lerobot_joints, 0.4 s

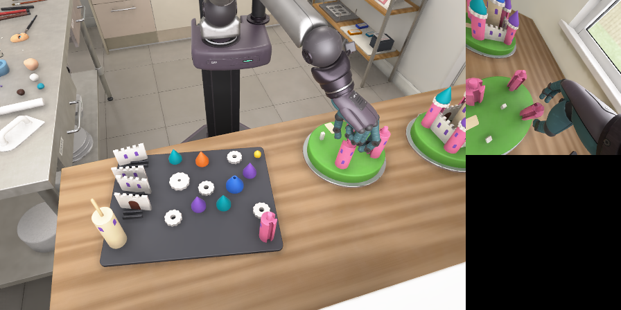R joints -3 40 26 73 1 35 -32, 642 269 131, 2 -1 -100, 66 75 0, 46, tips 15 17 124, 24 77 125, 6 77 125, -10 40 66, -21 39 59. Torso joints 657. Camera 1131 -51 678, -65 5 -76, 9 100 -1
{"j1.pos": -3.3, "j2.pos": 40.4, "j3.pos": 25.6, "j4.pos": 73.4, "j5.pos": 1.3, "j6.pos": 35.4, "j7.pos": -31.6, "grip.pos": 47, "thumb_x.pos": 14.6, "thumb_y.pos": 16.5, "thumb_z.pos": 124.1, "index_x.pos": 23.7, "index_y.pos": 77.2, "index_z.pos": 125.0, "middle_x.pos": 6.0, "middle_y.pos": 76.9, "middle_z.pos": 125.0, "ring_x.pos": -9.6, "ring_y.pos": 39.7, "ring_z.pos": 66.2, "little_x.pos": -21.3, "little_y.pos": 39.5, "little_z.pos": 59.3, "t1.pos": 657.1}

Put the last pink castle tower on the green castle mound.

{"j1.pos": -7.4, "j2.pos": 37.8, "j3.pos": 15.4, "j4.pos": 71.3, "j5.pos": -0.7, "j6.pos": 35.2, "j7.pos": -15.6, "grip.pos": 48, "thumb_x.pos": 14.6, "thumb_y.pos": 16.6, "thumb_z.pos": 124.2, "index_x.pos": 23.7, "index_y.pos": 77.6, "index_z.pos": 125.0, "middle_x.pos": 6.0, "middle_y.pos": 77.7, "middle_z.pos": 125.0, "ring_x.pos": -9.6, "ring_y.pos": 39.6, "ring_z.pos": 65.9, "little_x.pos": -21.2, "little_y.pos": 39.5, "little_z.pos": 59.1, "t1.pos": 657.1}
